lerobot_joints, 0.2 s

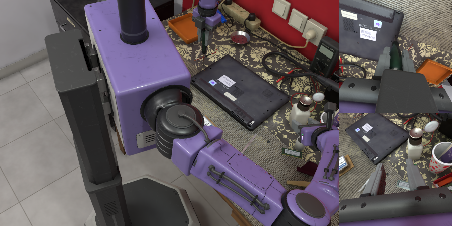R joints 86 66 70 103 -26 -41 111, 512 -168 178, 20 79 -58, 97 -24 0, 42. L joints 120 78 50 131 60 93 50, 378 286 193, -1 -1 -100, -44 90 0, 23. Torso joints 784. Base. Camera -107 -685 1096, 21 59 -78, 94 -34 -1
{"right_j1.pos": 86.0, "right_j2.pos": 66.4, "right_j3.pos": 70.3, "right_j4.pos": 102.9, "right_j5.pos": -26.3, "right_j6.pos": -41.0, "right_j7.pos": 111.5, "right_grip.pos": 45, "left_j1.pos": 119.5, "left_j2.pos": 77.7, "left_j3.pos": 50.0, "left_j4.pos": 131.0, "left_j5.pos": 60.2, "left_j6.pos": 92.7, "left_j7.pos": 49.7, "left_grip.pos": 25, "t1.pos": 784.4, "forward.pos": 0.0, "left.pos": 0.0, "turn_left.pos": 0.0}

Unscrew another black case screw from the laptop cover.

{"right_j1.pos": 86.0, "right_j2.pos": 66.4, "right_j3.pos": 70.3, "right_j4.pos": 102.8, "right_j5.pos": -26.2, "right_j6.pos": -41.1, "right_j7.pos": 111.5, "right_grip.pos": 45, "left_j1.pos": 121.9, "left_j2.pos": 75.5, "left_j3.pos": 47.4, "left_j4.pos": 126.2, "left_j5.pos": 62.9, "left_j6.pos": 90.6, "left_j7.pos": 8.5, "left_grip.pos": 0, "t1.pos": 784.4, "forward.pos": 0.1, "left.pos": 0.0, "turn_left.pos": 0.0}
